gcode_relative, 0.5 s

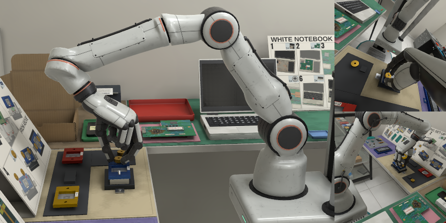R 526 15 60, 0 -2 -100, -99 17 0, 17, tips 21 46 177, 34 84 179, 9 84 178, -14 61 79, -31 59 72. Base. Camera 550 1448 648, -10 -95 -31, -99 11 1

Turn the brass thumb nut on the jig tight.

G91 G1 X1.3 Y-0.6 Z0.1 A0.1 B-0.2 C-13.6 S26.0
M100 (thumb) -1.4 -8.6 0.9
M100 (index) 0.4 9.2 0.4
M100 (middle) 0.0 8.1 0.7
